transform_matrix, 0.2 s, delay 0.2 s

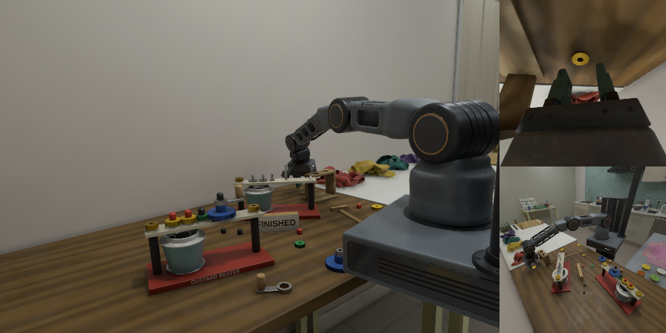R 644 -324 36, 5 -27 -96, 98 18 0, 42. Base. Camera -107 691 365, 71 -68 -19, -70 -71 -6
matrix: -0.168 0.985 0.049 0.644 0.947 0.175 -0.269 -0.324 -0.274 0.001 -0.962 0.036; gripper: 0.042
base: 0.000 0.000 0.000

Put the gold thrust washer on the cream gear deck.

matrix: -0.168 0.985 0.049 0.644 0.947 0.175 -0.269 -0.324 -0.274 0.001 -0.962 0.022
